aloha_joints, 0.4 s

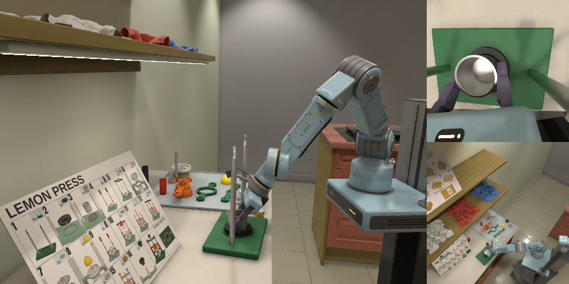R joints -52 49 -31 108 147 -1 76, 596 240 65, 57 -7 -82, -11 -99 0, 54. Torso joints 595. Base. Camera 733 1178 495, -6 -97 -22, -100 6 1
[-0.913, 0.848, -0.536, 1.885, 2.557, -0.018, 1.334, 0.75, 0.595, 0.000, 0.000, 0.000]

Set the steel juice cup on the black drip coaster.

[-0.917, 0.864, -0.545, 1.886, 2.555, 0.005, 1.336, 0.67, 0.595, 0.000, 0.000, 0.000]
